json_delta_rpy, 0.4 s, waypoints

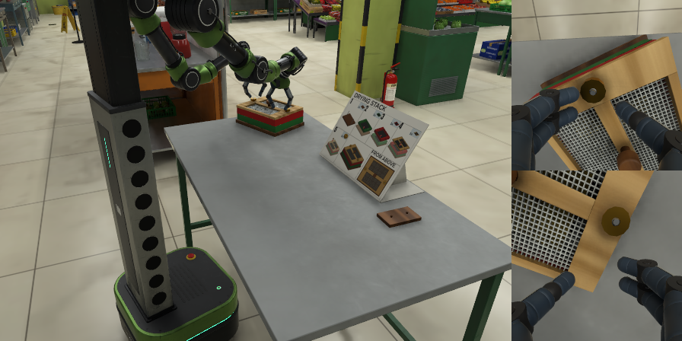R 643 59 139, 0 0 -100, 61 -79 0, 44, tips 0 -31 146, 12 29 147, -12 30 146. L 667 293 137, 0 0 -100, 93 -38 0, 37, tips 0 28 145, 12 -26 146, -12 -27 146. Base. Camera -498 -1351 746, 51 72 -46, 81 -58 -1

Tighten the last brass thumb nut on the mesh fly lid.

{"right": {"position": {"x": 10.5, "y": 2.8, "z": -0.2}, "rotation": {"roll": -0.1, "pitch": 0.1, "yaw": -7.9}, "thumb": {"thumb_x": 0.0, "thumb_y": 0.3, "thumb_z": 0.0}, "index": {"index_x": 0.0, "index_y": -0.3, "index_z": -0.5}, "middle": {"middle_x": 0.0, "middle_y": -0.2, "middle_z": 0.2}}, "left": {"position": {"x": -0.3, "y": 1.2, "z": -0.1}, "rotation": {"roll": -0.1, "pitch": 0.1, "yaw": 2.7}, "thumb": {"thumb_x": 0.0, "thumb_y": -0.1, "thumb_z": -0.2}, "index": {"index_x": 0.0, "index_y": -0.4, "index_z": 0.1}, "middle": {"middle_x": 0.0, "middle_y": -0.4, "middle_z": 0.1}}, "base": {"forward": 0.1, "left": 0.1, "turn_left": 0.0}}
